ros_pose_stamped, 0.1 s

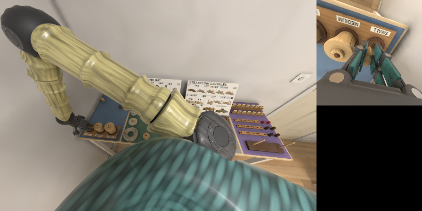R 760 1 91, 16 -14 -98, 83 55 6, 17. Base. Camera 98 -58 849, 38 -47 -79, -78 -63 0
pose: {position: {x: 0.7596, y: 0.0014, z: 0.0908}, orientation: {x: 0.475, y: 0.873, z: -0.023, w: 0.107}}
gripper: {position: 0.0170}
base: {forward: 0.0000, left: 0.0000, turn_left: 0.000}

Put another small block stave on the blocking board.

pose: {position: {x: 0.7594, y: 0.0021, z: 0.0731}, orientation: {x: 0.474, y: 0.873, z: -0.021, w: 0.109}}
gripper: {position: 0.0112}
base: {forward: 0.0000, left: 0.0000, turn_left: 0.001}
